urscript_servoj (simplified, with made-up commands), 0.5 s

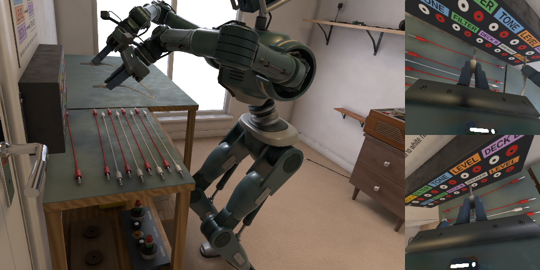R joints 115 39 -104 108 -112 61 -91, 569 -106 242, 71 17 -68, -5 -96 -29, 12. L joints 107 28 -99 110 -122 69 -79, 542 30 204, 71 -17 -68, 5 -95 29, 12. Torso joints 315. Base. Camera 647 913 448, -40 -82 -41, -91 39 11
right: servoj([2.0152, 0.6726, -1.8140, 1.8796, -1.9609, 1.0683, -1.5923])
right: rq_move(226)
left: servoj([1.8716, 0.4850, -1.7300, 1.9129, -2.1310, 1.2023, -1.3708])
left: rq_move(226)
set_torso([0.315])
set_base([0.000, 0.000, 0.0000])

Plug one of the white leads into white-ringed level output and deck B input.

right: servoj([1.9475, 0.6325, -1.8281, 1.7862, -1.9957, 0.9580, -1.6415])
right: rq_move(254)
left: servoj([1.7443, 0.3823, -1.7714, 1.6789, -2.2167, 1.0294, -1.4531])
left: rq_move(254)
set_torso([0.316])
